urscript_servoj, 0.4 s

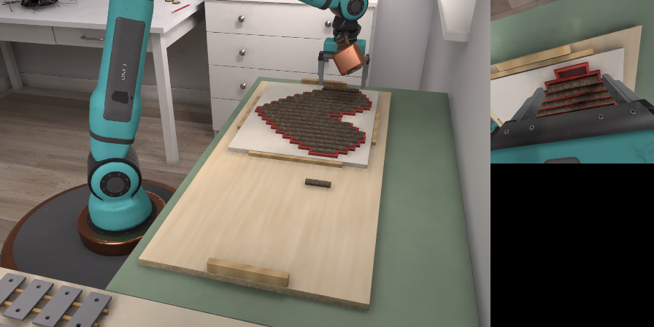R joints -12 10 103 0 66 123, 721 143 63, 1 0 -100, 94 -35 1, 110. Camera 372 -1155 603, 4 85 -52, 100 -6 -2
servoj([-0.2146, 0.1783, 1.8038, -0.0055, 1.1494, 2.1468])
rq_move(0)

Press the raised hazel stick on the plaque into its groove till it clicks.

servoj([-0.2099, 0.1755, 1.8049, -0.0052, 1.1521, 2.1420])
rq_move(93)
